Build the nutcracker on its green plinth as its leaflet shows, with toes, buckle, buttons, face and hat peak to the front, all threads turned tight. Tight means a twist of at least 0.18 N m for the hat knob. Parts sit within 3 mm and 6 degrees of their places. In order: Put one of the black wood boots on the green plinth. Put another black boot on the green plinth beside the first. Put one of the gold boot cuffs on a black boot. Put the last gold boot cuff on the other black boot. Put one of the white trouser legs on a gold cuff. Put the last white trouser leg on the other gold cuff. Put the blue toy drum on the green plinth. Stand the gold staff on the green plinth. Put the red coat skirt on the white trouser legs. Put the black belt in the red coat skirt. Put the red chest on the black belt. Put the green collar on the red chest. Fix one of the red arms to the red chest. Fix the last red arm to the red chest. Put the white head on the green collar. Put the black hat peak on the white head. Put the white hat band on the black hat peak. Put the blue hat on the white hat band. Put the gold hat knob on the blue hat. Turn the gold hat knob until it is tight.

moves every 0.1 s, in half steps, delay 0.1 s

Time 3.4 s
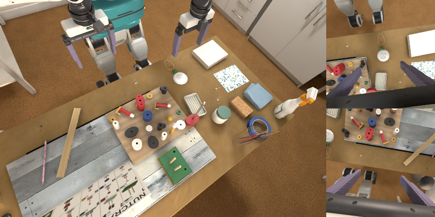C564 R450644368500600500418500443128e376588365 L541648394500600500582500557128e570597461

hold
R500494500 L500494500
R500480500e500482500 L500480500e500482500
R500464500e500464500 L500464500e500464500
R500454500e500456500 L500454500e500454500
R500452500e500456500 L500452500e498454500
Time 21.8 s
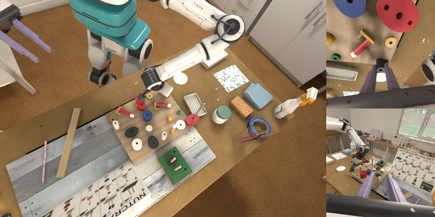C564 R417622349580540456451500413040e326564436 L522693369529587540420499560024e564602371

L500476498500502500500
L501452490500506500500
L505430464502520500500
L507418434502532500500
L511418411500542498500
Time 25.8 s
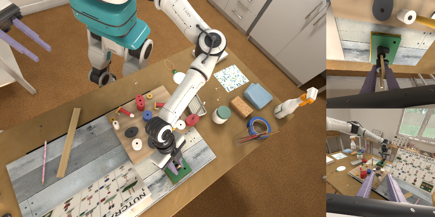C564 R417622349580540455451500413040e326564436 L534687271538587469563500577024e547604353

L500516500
hold
hold
L500502498
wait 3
L500502500500500500516
hold
hold
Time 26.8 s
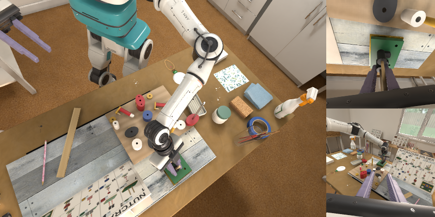C564 R417622349580540456451500413040e326564436 L534691270538587469563500578024e545606352

hold
hold
L495482505
L486462514
L472438524
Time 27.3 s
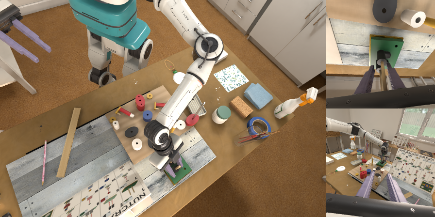C564 R417622348580540456451500413040e326564436 L534690271538587469563500578040e545605352

R500500500 L463418533
L461414533
L463422533502500500500
L450444541505508505500
L432466553509516507500
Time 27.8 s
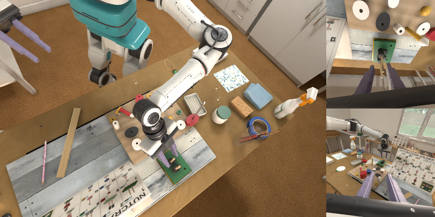C564 R417622348580540456451500413040e326564436 L524670279538587468564501577040e550600355

L416486563513524510500
L405498571518530515508
L400508576522534515500
L398512576522538515500
L398518576524540514500e484498486
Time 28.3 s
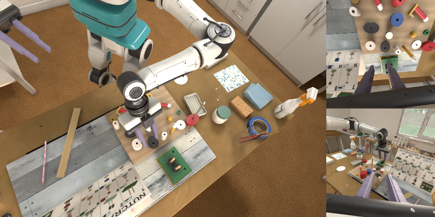C564 R417622348580540456451500413040e326564436 L502666296521594473580500560048e551598355

L400522576527540512500
L398526574527540510500
L403532573525538508500
L412540566521532507500
L423548560520526505500
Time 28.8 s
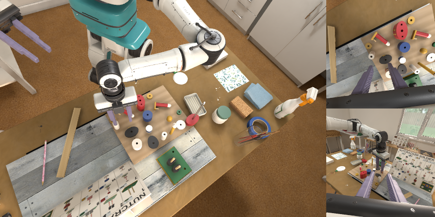C564 R417622348580540456451500413040e326564436 L474672316505599490596498526048e542600349

L446556541514518504500
L471562522508510501500
L489556508
L498542502
L500524500500500502500
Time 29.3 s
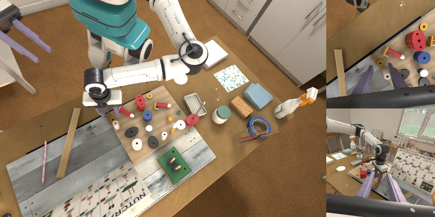C564 R417622348580540456451500413040e326564436 L462687326502600501599498512048e532608344

hold
hold
hold
L502520498498504502500
L502540498498506502500e504506503
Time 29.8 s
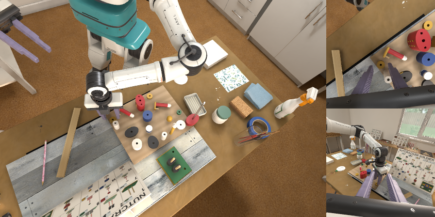C564 R417622348580540456451500413040e326564436 L462690326501600501599499512048e532609345

L502542498498504502500
L500532498500502502460
L500520500500502500460
L500506500500500500460
hold
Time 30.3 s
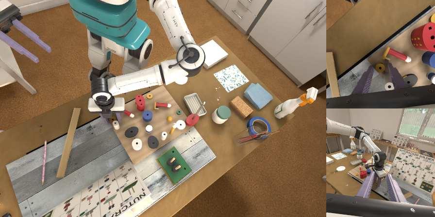C564 R417622348580540456451500413040e326564436 L462699325500600500600500508048e532611345

L500500500500500500463
L500500500
L500496500
L500476500
L500452500
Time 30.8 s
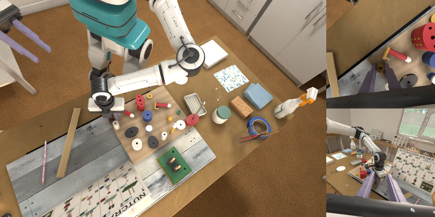C564 R417622348580540456451500413040e326564436 L462698326500600500600500508029e532611345

L500426500
L502410500
L509416493
L520432485500498500500
L548444464500496500500
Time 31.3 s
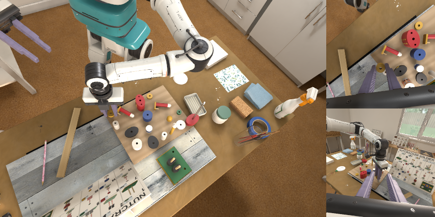C564 R417622348580540456451500413040e326564436 L464678324500600499600500508029e535604345

L575450444500492500500
L592460435502490500500
L599466429500488498500
L601470428500488498500
L602474426500488498500
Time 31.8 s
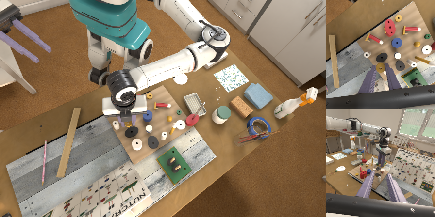C564 R417622348580540456451500413040e326564436 L486666309500600500599500517029e546599352

L604478426498488498500e520486515
L602482426498486500500e511484508
L602488426498486500500e502494502
L599496427498490498500e491502493
L588508436499492496500e484500486
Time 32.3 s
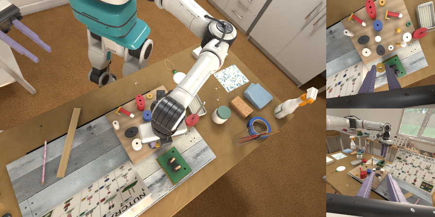C564 R417622348580540455451500413040e326564436 L514661289499600500596501529029e550596355

L572516448498494498500
L548522464498496498500
L527528482
L509520491498498498500
hold
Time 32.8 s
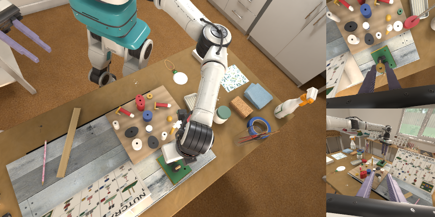C564 R417622348580540456451500413040e326564436 L528666279500600500595500533029e546597352

hold
hold
L496502497
L494504497
L494506499
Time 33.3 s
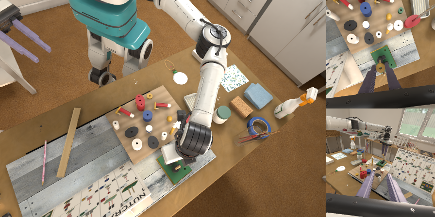C564 R417622348580540456451500413040e326564436 L528666278500600500594500533029e546597352

L498506500
L500506500
L500508500
L500510500
L500514500
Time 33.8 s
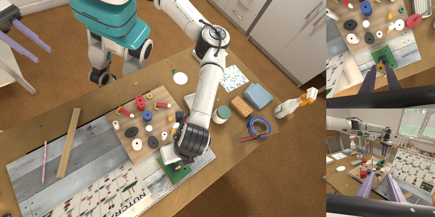C564 R417622348580540456451500413040e326564436 L527668278500600500594500533029e546598351

L500530500
L500548500
L500564500
L500568500
L500554500
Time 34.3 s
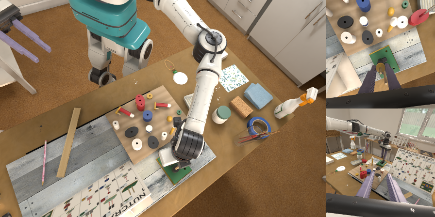C564 R417622348580540456451500413040e326564436 L527680278500600500594500533029e545601351

L500536500
L500518500
hold
hold
L500502500500500500515
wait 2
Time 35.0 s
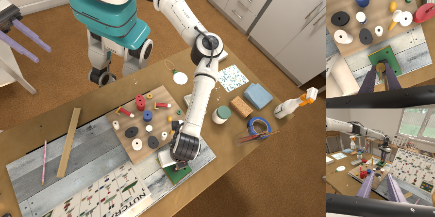C564 R417622349580540456451500413040e326564436 L527686279500600500594500533029e544604350

hold
L498496502
L494482515
L489462535502500500500
L481440560506496503500
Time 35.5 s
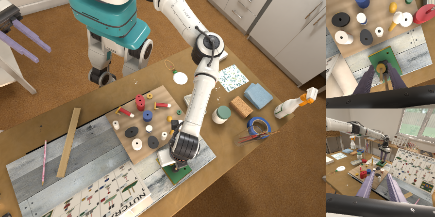C564 R417622348580540456451500413040e326564436 L527685280500600500594500533044e545604352

L472428583510490503500
L467430600515484506500
L465442614523480509500
L462458622526476514500
L461472628528474514504
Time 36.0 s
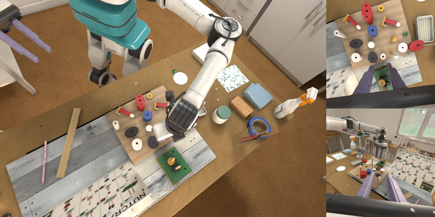C564 R417622348580540456451500413040e326564436 L519668303495599509590500543044e558598362

L461488630528472516500
L461500632528470518500
L463514630525472520500
L464528626523474520500
L465544618521476519500e529486563
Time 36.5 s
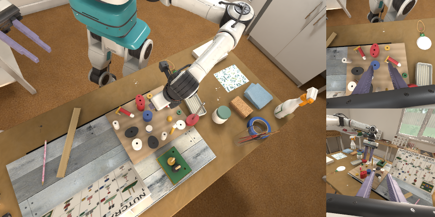C564 R417622348580540456451500413040e326564436 L509666337476593527576501565048e569594379

L469558605518478517500e521494552
L480568572512484514500
L488572539507492509500
L496562516503496505500
L499544504
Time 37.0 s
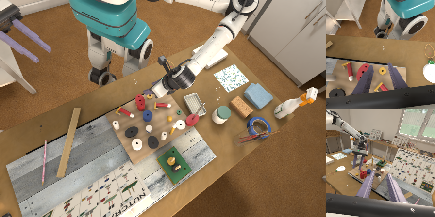C564 R417622349580540456451500413040e326564436 L502682360460585534565501576048e573592389

L502524500
hold
hold
hold
L500520500500500498500
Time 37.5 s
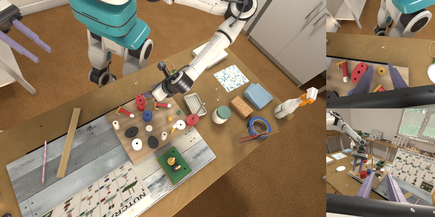C564 R417622348580540456451500413040e326564436 L502688360459585534564501577048e572593387

L500542500
L502544500
L502534500500500500460
L500520500500500500460
L500506500500500500460
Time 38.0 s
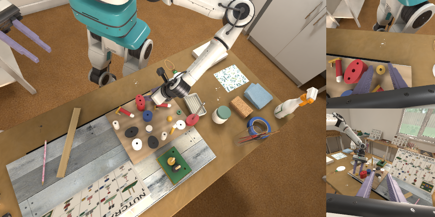C564 R417622348580540456451500413040e326564436 L502697361459585534564500577045e571595382

L500500500500500500465
hold
hold
L500496498
L500476498500496500500
L501452496500490500500
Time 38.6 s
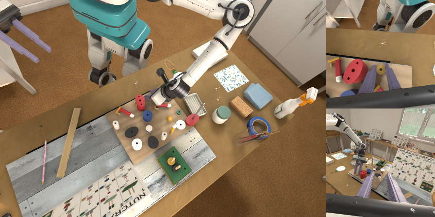C564 R417622348580540456451500413040e326564436 L502697360459585534564500577028e570595382

L505426482500472500500
L511410465500452500500
L516412448502442500500e521478576
L520426434502438502500
L523442426500436502500
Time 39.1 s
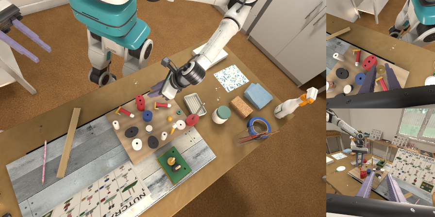C564 R417622349580540456451500413040e326564436 L505676351450585517531500595028e575589397

L523454426500434500500
L523462426500436500500
L525468427500436500500
L525474427500436500500e502494516
L522476428498436500500
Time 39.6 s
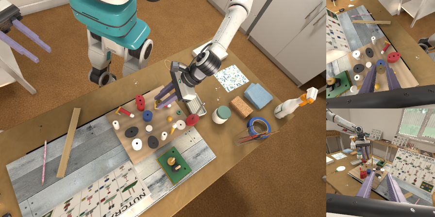C564 R417622348580540456451500413040e326564436 L511664332449585486471499596028e576585406

L523478426498436500500
L525482427500436500500
L525486427500436500500
L525488427498436500500
L525488425498434500500e494508459
